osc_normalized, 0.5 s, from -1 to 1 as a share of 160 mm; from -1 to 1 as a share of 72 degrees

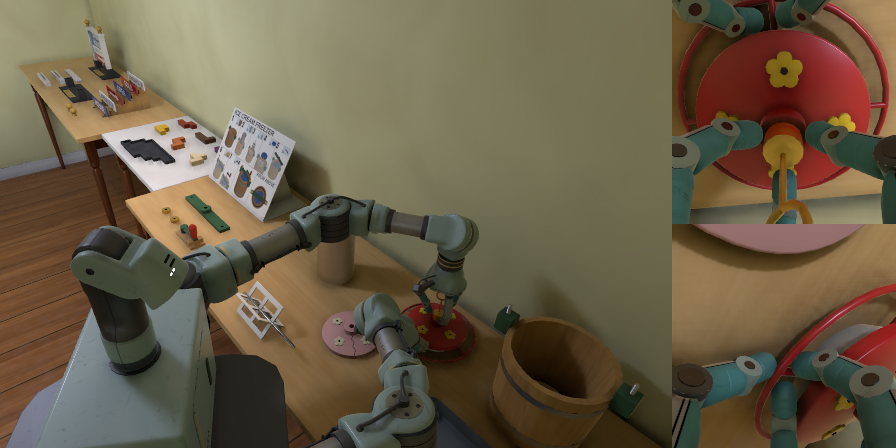R 543 233 21, 49 30 -82, 70 44 57, 13, tips 0 -15 146, 13 7 147, -13 7 147. L 625 282 82, 0 0 -100, -80 60 0, 34, tips 0 25 146, 22 -13 147, -22 -12 147. Base. Camera 226 -457 869, 15 82 -56, 99 -16 2

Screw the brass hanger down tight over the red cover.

[0.000, 0.000, 0.000, 0.000, 0.000, 0.000, 0.79, 0.000, 0.002, 0.009, 0.000, 0.000, 0.000, 0.000, 0.000, 0.000, -0.001, -0.002, -0.005, 0.000, 0.001, 0.821, 0.51, 0.000, 0.000, 0.000, 0.000, 0.000, 0.000, 0.000, 0.000, 0.000, 0.000, 0.000, 0.000]
